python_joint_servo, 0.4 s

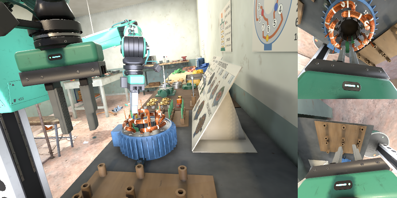R joints 104 60 -101 105 -83 89 -61, 569 -343 1033, 1 0 -100, -96 -26 -1, 32. L joints 101 14 -109 92 109 -71 102, 548 -26 954, -13 -8 -99, 50 -87 0, 14. Torso joints 635. Base. Camera 749 -571 1122, -25 94 -23, 97 22 -13
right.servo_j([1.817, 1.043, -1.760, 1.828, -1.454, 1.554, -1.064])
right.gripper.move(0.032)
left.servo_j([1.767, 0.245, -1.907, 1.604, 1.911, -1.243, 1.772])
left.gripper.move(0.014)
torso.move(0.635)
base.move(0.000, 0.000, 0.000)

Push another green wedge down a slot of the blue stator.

right.servo_j([1.816, 1.043, -1.760, 1.828, -1.455, 1.553, -1.065])
left.servo_j([1.737, 0.240, -1.928, 1.600, 1.884, -1.206, 1.772])
left.gripper.move(0.000)
